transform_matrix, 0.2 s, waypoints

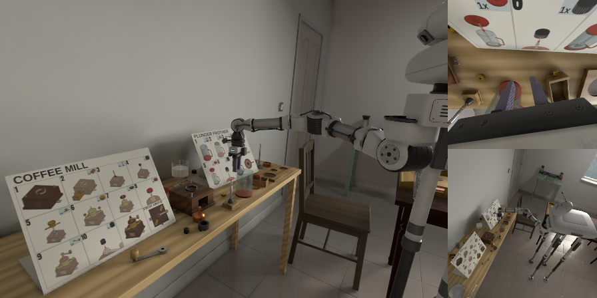R 857 -232 102, 0 1 -100, -4 -100 -1, 32. Base. Camera 446 849 490, 40 -88 -24, -91 -42 3
matrix: 0.999 -0.037 -0.002 0.857 -0.037 -0.999 0.012 -0.232 -0.003 -0.012 -1.000 0.102; gripper: 0.032
base: 0.000 0.000 0.000

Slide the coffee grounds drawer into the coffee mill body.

matrix: 1.000 -0.003 -0.003 0.844 -0.002 -1.000 0.012 -0.282 -0.003 -0.012 -1.000 0.092
